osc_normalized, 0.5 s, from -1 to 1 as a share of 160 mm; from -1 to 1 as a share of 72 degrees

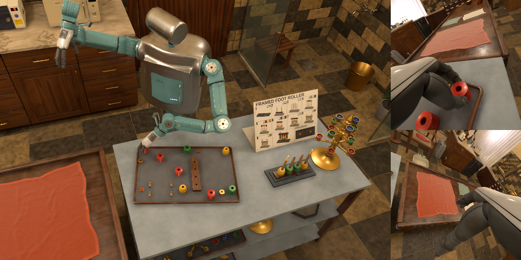R 445 -363 1315, 0 0 -100, 100 0 0, 96, tips 15 -12 123, 21 106 124, 4 106 125. L 468 14 861, -10 -32 -94, -96 29 0, 31, tips 15 -23 124, 24 -69 125, 7 -69 125. Base. Camera 1449 569 2281, -64 -18 -75, -35 94 7

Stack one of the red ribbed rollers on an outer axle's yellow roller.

[0.000, 0.000, 0.000, 0.000, 0.000, 0.000, -1.00, 0.000, 0.000, 0.000, 0.000, 0.000, 0.000, 0.000, 0.000, 0.000, 0.044, 0.678, 0.373, 0.000, 0.000, 0.000, 0.66, 0.000, 0.000, 0.000, 0.000, 0.000, 0.000, 0.000, 0.000, 0.000, 0.000, 0.000, 0.000]
